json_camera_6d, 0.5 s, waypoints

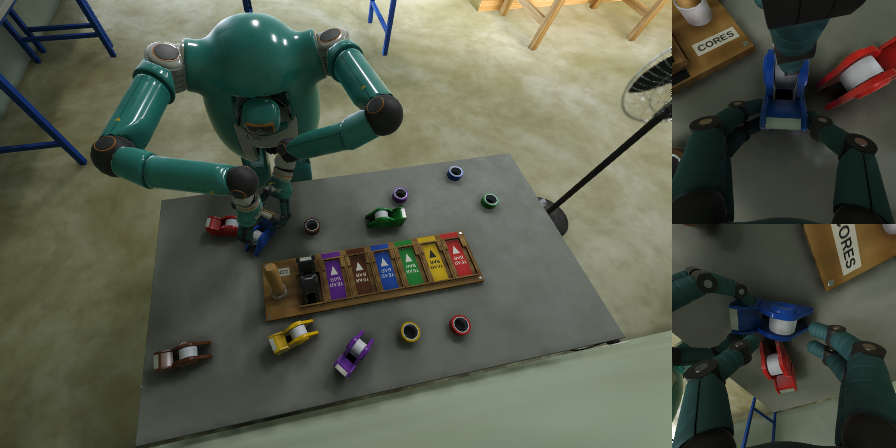R -235 14 888, -11 46 88, -27 84 -47, 53, tips 0 -36 146, 12 35 146, -12 34 147. L -213 -8 970, -33 89 33, -89 -41 21, 38, tips 0 27 145, 12 -28 146, -12 -28 146. Base. Camera 879, 3 -50 -87
{"right": {"position": [-0.235, 0.014, 0.888], "rotation": [0.956, 0.291, -0.026, -0.269, 0.841, -0.469], "gripper": 0.053, "thumb": [0.000, -0.036, 0.146], "index": [0.012, 0.035, 0.146], "middle": [-0.012, 0.034, 0.147]}, "left": {"position": [-0.213, -0.008, 0.970], "rotation": [-0.317, 0.221, -0.922, -0.889, -0.408, 0.208], "gripper": 0.038, "thumb": [0.000, 0.027, 0.145], "index": [0.012, -0.028, 0.146], "middle": [-0.012, -0.028, 0.146]}, "base": [0.000, 0.000, 0.000]}

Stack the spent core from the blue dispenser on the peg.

{"right": {"position": [-0.237, 0.046, 0.926], "rotation": [0.957, 0.290, -0.028, -0.269, 0.841, -0.469], "gripper": 0.054, "thumb": [0.000, -0.037, 0.146], "index": [0.012, 0.035, 0.146], "middle": [-0.012, 0.035, 0.147]}, "left": {"position": [-0.213, -0.007, 0.971], "rotation": [-0.316, 0.225, -0.922, -0.890, -0.406, 0.206], "gripper": 0.023, "thumb": [0.000, 0.003, 0.135], "index": [0.012, -0.008, 0.140], "middle": [-0.012, -0.008, 0.140]}, "base": [0.000, 0.000, 0.000]}
